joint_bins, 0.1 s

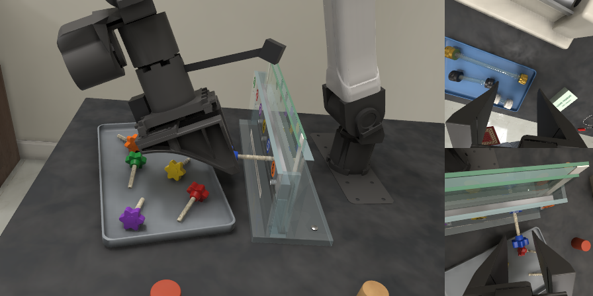R joints 9 19 103 79 73 9, 272 -210 72, -37 24 -89, 10 97 22, 49. L joints 1 28 73 82 91 4, 398 294 108, -6 1 -100, -7 100 1, 75. Camera 360 215 357, -15 -83 -53, -99 12 9

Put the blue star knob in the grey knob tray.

135 131 123 132 140 139 99 128 128 128 128 128 128 255
